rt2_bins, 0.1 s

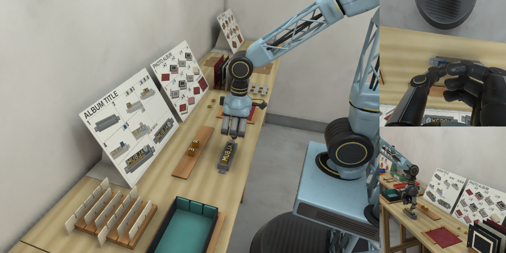R 443 73 83, 0 0 -100, -18 98 0, 0, tips 0 0 176, 30 14 133, 0 15 132, -30 14 132. Base. Camera 208 931 681, 38 -75 -54, -90 -44 0

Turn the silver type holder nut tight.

0 128 127 128 128 128 158 255 128 128 128 128 128 128 128 128 128 128 128 128 128 128 128
